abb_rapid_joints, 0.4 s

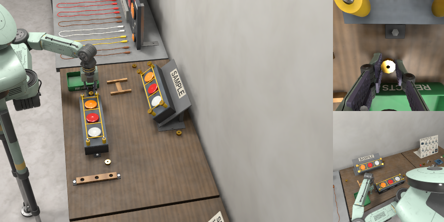R joints -78 97 78 134 -104 -93 54, 558 58 20, 0 0 -100, -94 35 0, 24. Torso joints 614. Base. Camera -49 -1414 1423, 43 58 -70, 83 -55 6
MoveAbsJ [-77.9,97.3,78.1,133.7,-103.8,-93.4,53.6], vmax, fine, tool0;
g_MoveTo 23.6;
Set_torso [614.4];
Set_base [0.0,0.0,0.0];

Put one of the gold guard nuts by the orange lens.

MoveAbsJ [-78.0,99.7,73.7,132.7,-108.5,-95.0,52.1], vmax, fine, tool0;
g_MoveTo 16.4;
Set_base [0.1,0.2,0.0];
